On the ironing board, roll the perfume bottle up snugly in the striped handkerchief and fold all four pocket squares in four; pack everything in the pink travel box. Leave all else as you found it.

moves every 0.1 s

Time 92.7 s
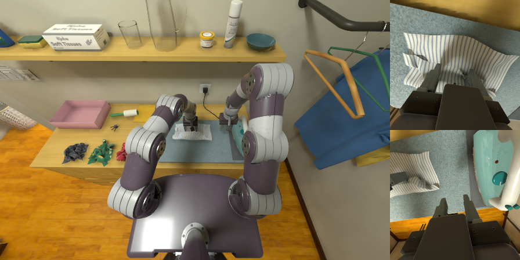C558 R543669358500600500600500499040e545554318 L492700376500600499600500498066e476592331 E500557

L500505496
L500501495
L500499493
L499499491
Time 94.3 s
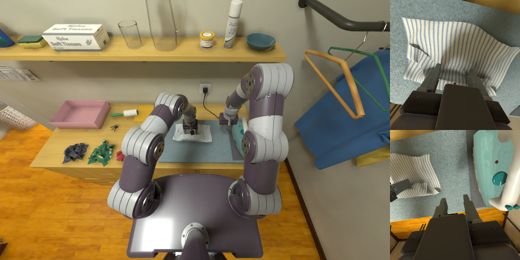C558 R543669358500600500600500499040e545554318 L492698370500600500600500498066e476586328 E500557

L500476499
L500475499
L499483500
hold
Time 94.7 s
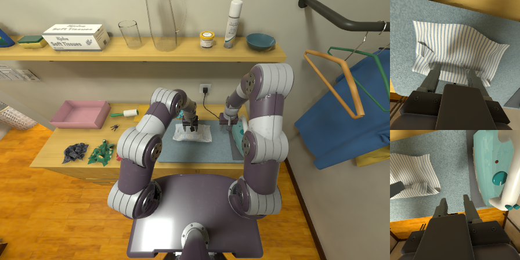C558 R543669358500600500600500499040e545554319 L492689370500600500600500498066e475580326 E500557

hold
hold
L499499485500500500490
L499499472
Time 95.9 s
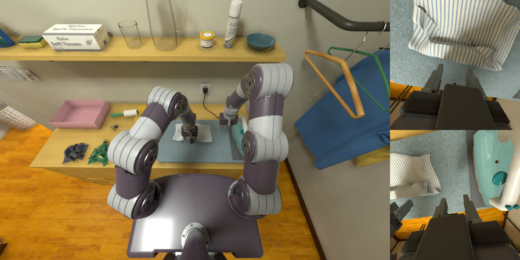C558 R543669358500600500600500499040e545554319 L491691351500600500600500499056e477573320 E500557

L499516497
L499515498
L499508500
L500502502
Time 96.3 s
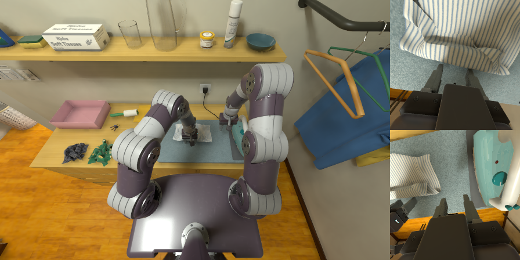C558 R543669358500600500600500499040e545554319 L491697351500600500600500499056e478578321 E500557

L500499504
L499499504
L499497504
L500495504
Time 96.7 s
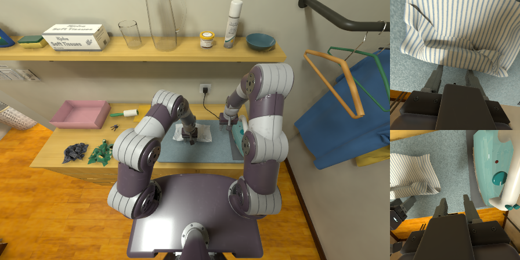C558 R543669358500600500600500499040e545554319 L491697353500600500600500499056e477578322 E500557

L500495504
L500495504
L500495504
L499495504
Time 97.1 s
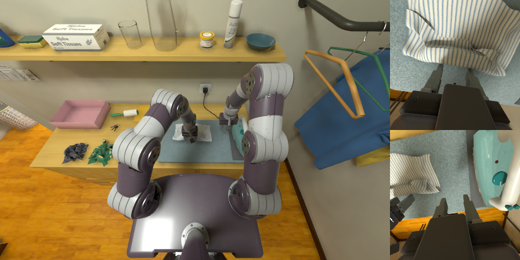C558 R543669358500600500600500499040e545554319 L491695355500600500600500499056e477578322 E500557

L499496504
L500496505
L500497505
L499498505
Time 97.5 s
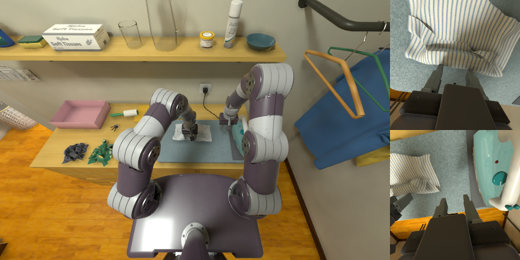C558 R543669358500600500600500499040e545554319 L491694357500600500600500499056e476578323 E500557

L499498505
L499498505
L500498505
L500499505
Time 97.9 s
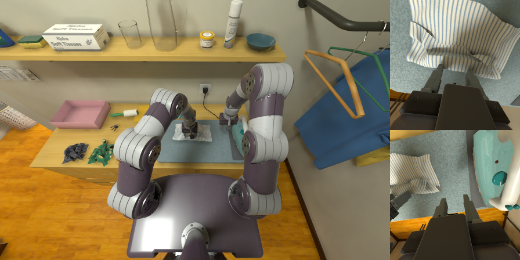C558 R543669358500600500600500499040e545554319 L491693360500600500600500499056e476578324 E500557

L499499505
L499499504
L500500502
L500500500
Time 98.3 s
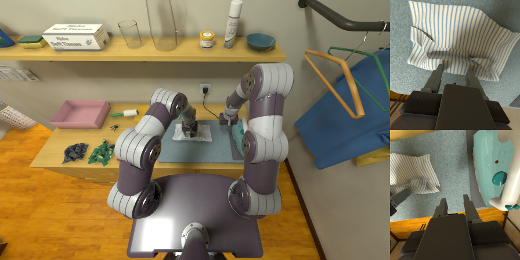C558 R543669358500600500600500499040e545554319 L491694362500600500600500499056e476579325 E500557

hold
hold
L499493498500505500520
L499488498501510500500
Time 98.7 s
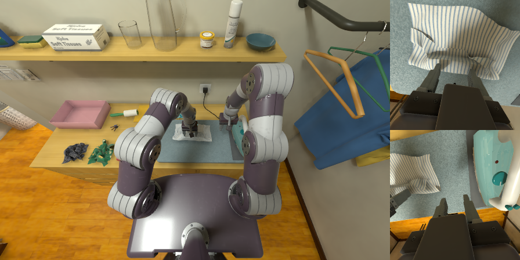C558 R543669358500600500600500499040e545554319 L491692362500600500600500495076e476578324 E500557

L499488498501512500500
L499491498500512500500
L499495498500514500500
L499497499500517500500
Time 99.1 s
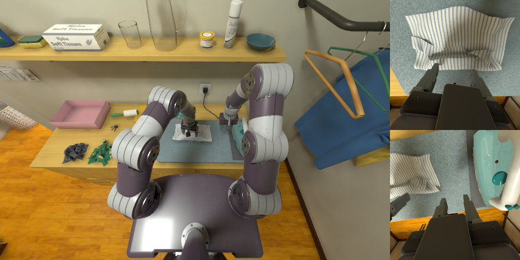C558 R543669358500600500600500499040e545554319 L491689362500600501597500475076e475575323 E500557

L499499498500519500500
L499499498500519500500
L499499498500518500500
L500499498500518500500
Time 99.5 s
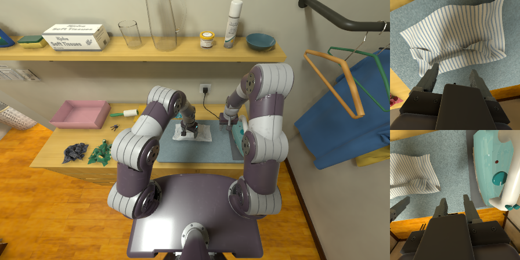C558 R543669358500600500600500499040e545554319 L490689361500600500586500449076e475575323 E500557

L500499498500518500500
L499499498500518500500
L499500498500519500500
L499500498501519500500
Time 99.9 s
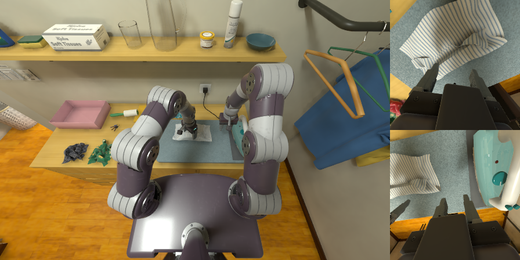C558 R543669358500600500600500499040e545554319 L490689361500600500568500427076e475575323 E500557

L499499498501518500500
L499499498500518501500
L499499498500518501500
L500499498500518500500
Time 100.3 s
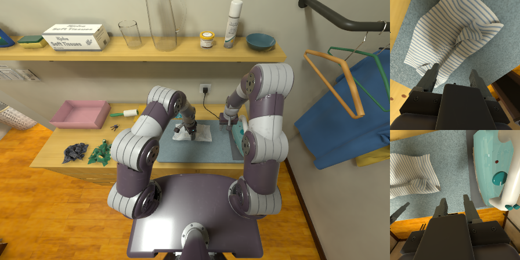C558 R543669358500600500600500499040e545554319 L490689360500600501546501411076e475575322 E500557

L500499498500518500500
L499499498500519500500
L499499498500519500500
L499500498500518500500
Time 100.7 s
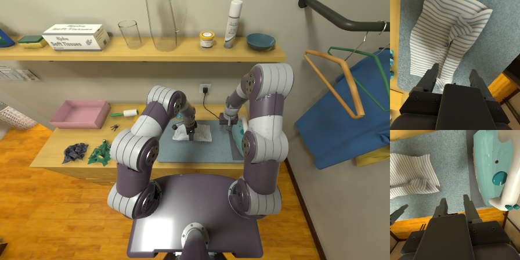C558 R543669358500600500600500499040e545554319 L490689360500600500519500402076e475575322 E500557

L499500498500518500500
L500499498500517500500
L500499499500511500500
hold
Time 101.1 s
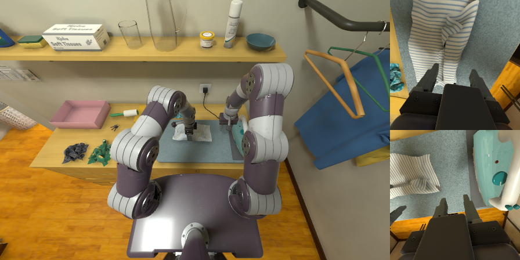C558 R543669358500600500600500499040e545554319 L490689360500600500499500400076e475575322 E500557

L499499499
hold
L500500499
L500507500
L501515500
L501517500
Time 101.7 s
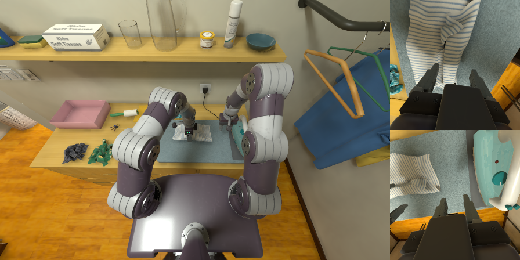C558 R543669358500600500600500499040e545554319 L491692360500600500499500400076e476577324 E500557

L501514500
L500511500
L500510500
L500506500
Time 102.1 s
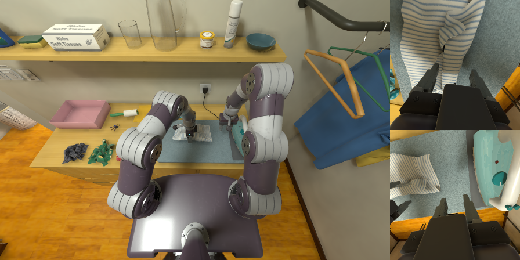C558 R543669358500600500600500499040e545554319 L491698361500600500499500400076e476582325 E500557

L500503499
L500501499
hold
hold
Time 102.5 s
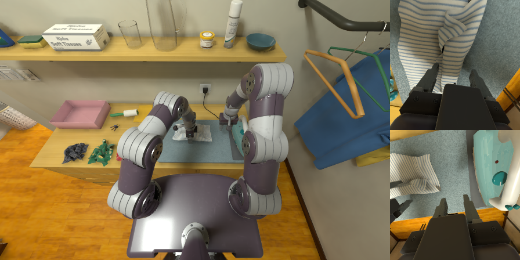C558 R543669358500600500600500499040e545554319 L491699361500600500499500400076e477583326 E500557

L499499499501500500486
hold
hold
hold
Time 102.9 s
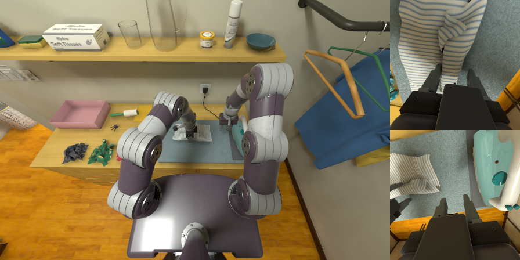C558 R543669358500600500600500499040e545554319 L491699361500600501499501400062e477583325 E500557

L500499499500500500486
hold
hold
L499499499500500500488
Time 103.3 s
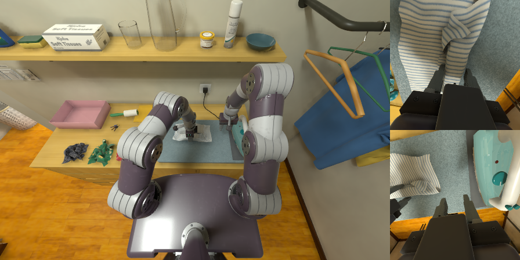C558 R543669358500600500600500499040e545554319 L491699361500600501499501400048e477583325 E500557

hold
hold
L500499499500500500490
L500499499500500500490
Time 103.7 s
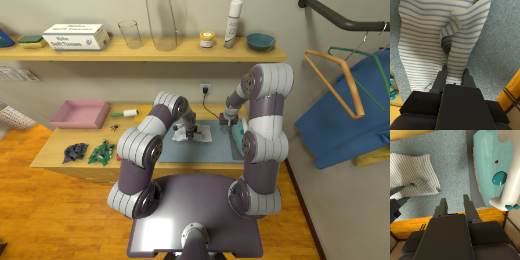C558 R543669358500600500600500499040e545554319 L491699361500600500499500400036e477583325 E500557

L500499499500500500490
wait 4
L499498495499500500500
L499498491498500500500
L500498489497500500500
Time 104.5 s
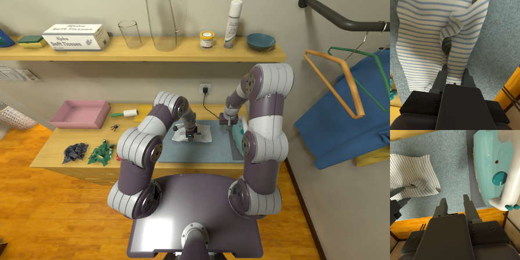C558 R543669358500600500600500499040e545554318 L491699359500600499499499400036e477582325 E500557

L500498488496500500500
L500497488497500499500
L499497488497500499500
L499498487496500500500
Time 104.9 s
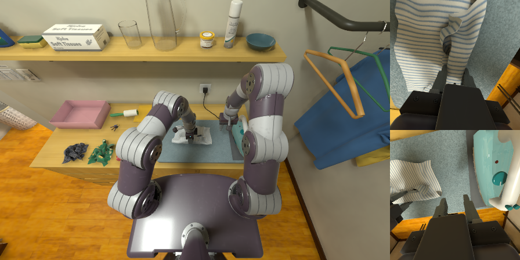C558 R543669358500600500600500499040e545554319 L491699354500600494499494400036e477581324 E500557

L500498486494500500500
L500497486494500500500
L500497485494500500500
L500498486494500500500
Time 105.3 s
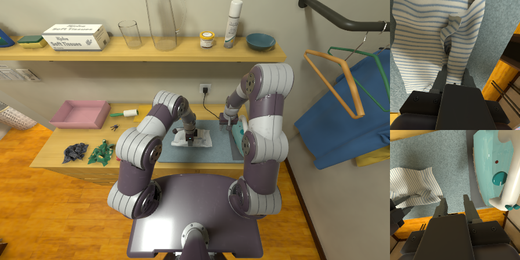C558 R543669358500600500600500499040e545554319 L491698348500599486499486401036e477581324 E500557

L499498487494500500500
L499498488493500500500
L499498489492500500500
L500499490492500500500
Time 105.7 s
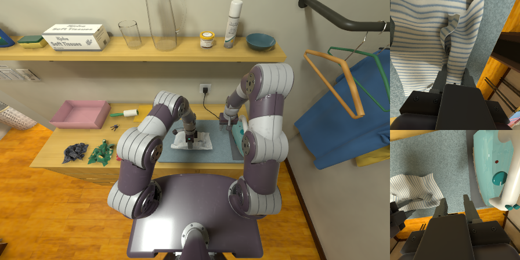C558 R543669358500600500600500499040e545554319 L491698344499597476499476403036e477582325 E500557

L500499490491500500500
L500498492491500499500
L499498493491500499500
L499498495492500500500
